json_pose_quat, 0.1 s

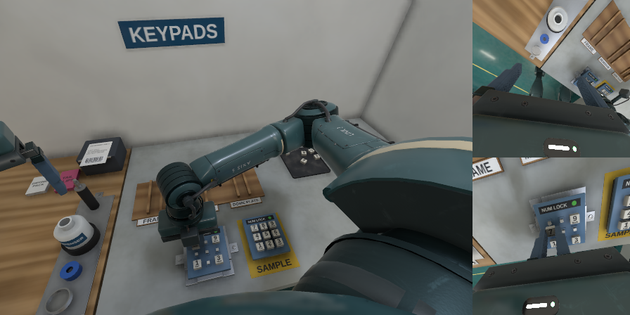R 336 -122 62, 1 0 -100, -43 -90 0, 17. L 452 95 273, 0 0 -100, 0 -100 0, 110. Base. Head -39 42. Camera 95 -52 540, 58 -46 -67, -62 -78 0
{"right": {"position": [0.336, -0.122, 0.062], "rotation": [0.000, -0.976, 0.218, -0.004], "gripper": 0.017}, "left": {"position": [0.452, 0.095, 0.273], "rotation": [0.000, -1.000, 0.000, 0.000], "gripper": 0.110}, "base": [0.000, 0.000, 0.000], "head": [-0.674, 0.734]}

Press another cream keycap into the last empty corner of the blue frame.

{"right": {"position": [0.337, -0.121, 0.062], "rotation": [0.001, -0.975, 0.222, -0.005], "gripper": 0.009}}
